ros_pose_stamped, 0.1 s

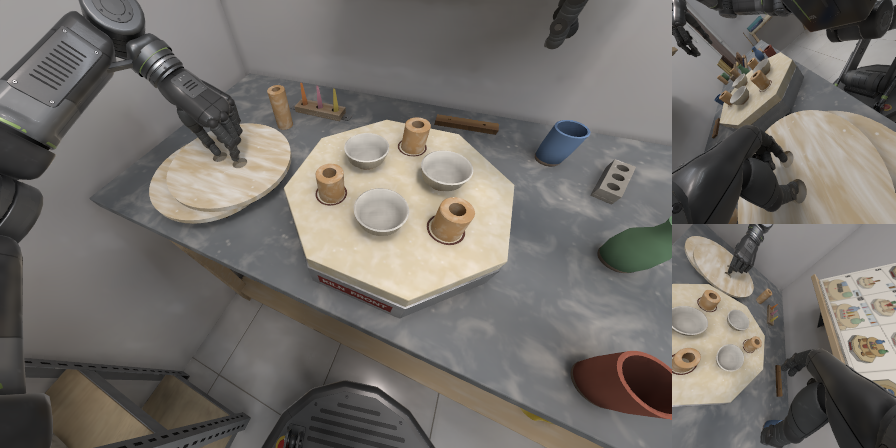R 535 -177 259, 18 -18 -97, 70 71 0, 83, tips 15 -3 124, 24 96 126, 7 96 126, -10 40 66, -21 39 60. L 583 322 60, 0 0 -100, 25 97 0, 18, tips 15 -24 124, 15 -70 125, 6 -44 74, -10 -40 66, -22 -39 59. Base. Camera 251 17 359, 54 15 -83, 18 -98 -7
right_pose: {position: {x: 0.5354, y: -0.1767, z: 0.2591}, orientation: {x: 0.376, y: 0.918, z: -0.048, w: 0.120}}
right_gripper: {position: 0.0833}
right_thumb: {thumb_x: 0.0152, thumb_y: -0.0026, thumb_z: 0.1244}
right_index: {index_x: 0.0240, index_y: 0.0958, index_z: 0.1259}
right_middle: {middle_x: 0.0065, middle_y: 0.0956, middle_z: 0.1256}
right_ring: {ring_x: -0.0098, ring_y: 0.0399, ring_z: 0.0658}
right_little: {little_x: -0.0215, little_y: 0.0387, little_z: 0.0596}
left_pose: {position: {x: 0.5832, y: 0.3220, z: 0.0602}, orientation: {x: 0.128, y: 0.992, z: 0.000, w: 0.000}}
left_gripper: {position: 0.0182}
left_thumb: {thumb_x: 0.0150, thumb_y: -0.0238, thumb_z: 0.1245}
left_index: {index_x: 0.0149, index_y: -0.0702, index_z: 0.1253}
left_middle: {middle_x: 0.0060, middle_y: -0.0439, middle_z: 0.0743}
left_ring: {ring_x: -0.0097, ring_y: -0.0403, ring_z: 0.0664}
left_little: {little_x: -0.0216, little_y: -0.0388, little_z: 0.0592}
base: {forward: 0.0000, left: 0.0000, turn_left: 0.000}

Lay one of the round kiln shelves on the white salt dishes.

right_pose: {position: {x: 0.5353, y: -0.1766, z: 0.2593}, orientation: {x: 0.376, y: 0.918, z: -0.048, w: 0.120}}
right_gripper: {position: 0.0832}
right_thumb: {thumb_x: 0.0154, thumb_y: -0.0021, thumb_z: 0.1244}
right_index: {index_x: 0.0239, index_y: 0.0949, index_z: 0.1259}
right_middle: {middle_x: 0.0065, middle_y: 0.0950, middle_z: 0.1256}
right_ring: {ring_x: -0.0098, ring_y: 0.0399, ring_z: 0.0657}
right_little: {little_x: -0.0213, little_y: 0.0387, little_z: 0.0597}
left_pose: {position: {x: 0.5815, y: 0.3248, z: 0.0466}, orientation: {x: 0.128, y: 0.992, z: 0.000, w: 0.001}}
left_gripper: {position: 0.0179}
left_thumb: {thumb_x: 0.0151, thumb_y: -0.0236, thumb_z: 0.1245}
left_index: {index_x: 0.0147, index_y: -0.0702, index_z: 0.1253}
left_middle: {middle_x: 0.0060, middle_y: -0.0439, middle_z: 0.0744}
left_ring: {ring_x: -0.0098, ring_y: -0.0397, ring_z: 0.0661}
left_little: {little_x: -0.0214, little_y: -0.0388, little_z: 0.0591}
